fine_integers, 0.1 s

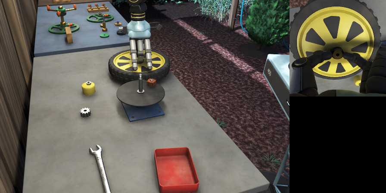R 653 -293 69, -2 5 -100, -24 97 6, 30, tips 0 -28 159, 30 123 158, 0 25 162, -30 126 156. Camera 497 767 563, 10 -83 -54, -99 -12 0
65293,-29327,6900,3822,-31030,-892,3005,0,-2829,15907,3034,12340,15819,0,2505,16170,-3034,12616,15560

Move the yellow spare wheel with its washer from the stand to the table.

65282,-29286,6853,3816,-31057,-831,1518,0,-1106,14928,3034,12643,15538,0,65,14704,-3034,12666,15502
